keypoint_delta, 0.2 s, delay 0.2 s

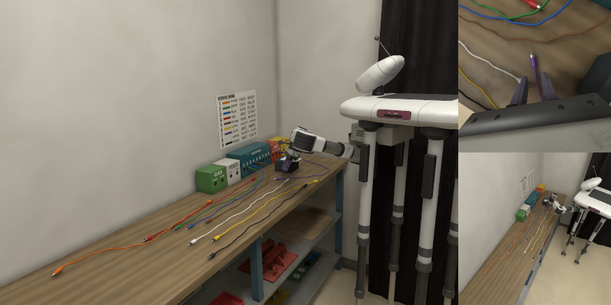R 284 599 1804, -42 91 -3, -8 0 100, 26. Base. Camera 668, -2 26 97, 100 7 0

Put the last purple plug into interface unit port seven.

R462532496500500503501500503 B500500500
